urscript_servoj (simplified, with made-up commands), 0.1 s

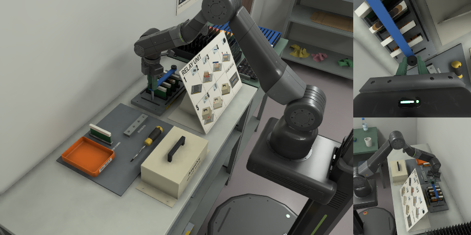R joints -4 58 64 0 59 120, 681 -27 105, 0 0 -100, -90 44 0, 25. Torso joints 527. Base. Camera 74 901 934, 34 -66 -68, -87 -50 5
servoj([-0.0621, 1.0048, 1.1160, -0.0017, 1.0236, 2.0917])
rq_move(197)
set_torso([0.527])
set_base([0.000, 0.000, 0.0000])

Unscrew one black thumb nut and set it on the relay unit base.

servoj([-0.0609, 1.0024, 1.1123, 0.0055, 1.0323, 1.6069])
rq_move(255)
